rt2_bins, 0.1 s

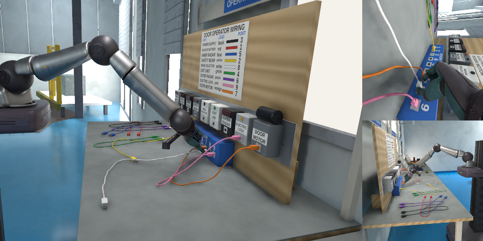R 755 -124 49, 73 1 -68, -2 100 0, 4, tips 17 33 124, 16 58 126, 6 45 62, -10 43 56, -22 41 51. Base. Camera 330 -1087 392, 31 93 -21, 95 -31 6

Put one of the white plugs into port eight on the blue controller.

0 130 128 128 126 128 128 255 128 128 128 128 128 128 128 128 128 128 128 128 128 128 128 128 128 128
